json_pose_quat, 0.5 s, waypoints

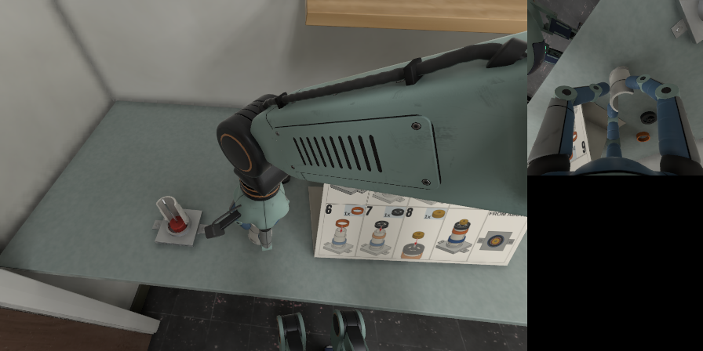R 267 194 919, 1 0 -100, 99 11 1, 34, tips 0 -18 143, 26 11 146, -27 11 146. Base. Camera 63 204 1365, 60 -4 -80, -7 -100 0
{"arm": {"position": [0.267, 0.194, 0.919], "rotation": [0.003, 0.666, 0.746, 0.003], "gripper": 0.034, "thumb": [0.000, -0.018, 0.143], "index": [0.026, 0.011, 0.146], "middle": [-0.027, 0.011, 0.146]}, "base": [0.000, 0.000, 0.000]}

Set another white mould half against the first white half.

{"arm": {"position": [0.259, 0.288, 0.946], "rotation": [0.004, 0.710, 0.704, 0.004], "gripper": 0.017, "thumb": [0.000, -0.015, 0.142], "index": [0.011, 0.007, 0.141], "middle": [-0.012, 0.007, 0.141]}}
